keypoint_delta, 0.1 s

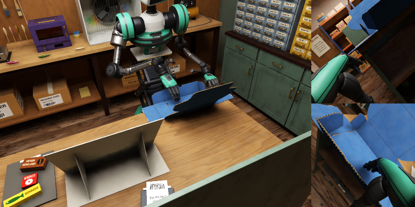R 53 753 1140, -3 100 2, 68 3 -73, 96, tips 15 -12 123, 21 105 125, 4 106 125, -13 107 122, -28 104 102. L 335 859 1311, 10 82 -56, -13 57 81, 96, tips 15 12 123, 21 -105 125, 4 -107 126, -12 -106 121, -28 -104 102. Base. Camera 1584, -4 58 81, 100 6 0

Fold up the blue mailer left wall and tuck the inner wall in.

R499524501503501501502500500t500500500i500502500m500500500l500500500 L500500500t500500501i500499500r500500499l500500500
